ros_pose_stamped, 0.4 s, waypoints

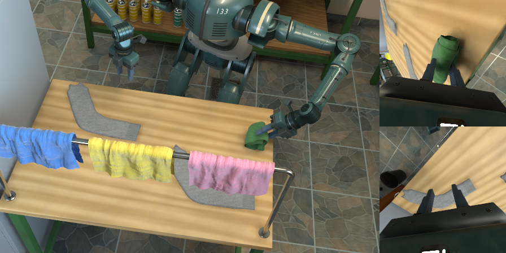R 447 -178 974, 0 0 -100, 17 99 0, 44. L 353 382 850, 27 -63 -73, -30 67 -68, 32. Base. Camera 1440 508 2210, -57 -23 -79, -45 89 7
right_pose: {position: {x: 0.4467, y: -0.1776, z: 0.9737}, orientation: {x: 0.083, y: 0.997, z: 0.001, w: 0.000}}
right_gripper: {position: 0.0438}
left_pose: {position: {x: 0.3532, y: 0.3820, z: 0.8504}, orientation: {x: -0.195, y: 0.910, z: -0.360, w: 0.071}}
left_gripper: {position: 0.0323}
base: {forward: 0.0000, left: 0.0000, turn_left: 0.000}

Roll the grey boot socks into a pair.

right_pose: {position: {x: 0.4468, y: -0.1777, z: 0.9736}, orientation: {x: 0.083, y: 0.997, z: 0.001, w: 0.000}}
left_pose: {position: {x: 0.3444, y: 0.4036, z: 0.8570}, orientation: {x: -0.198, y: 0.929, z: -0.306, w: 0.060}}
left_gripper: {position: 0.0363}
base: {forward: 0.0002, left: -0.0001, turn_left: 0.000}
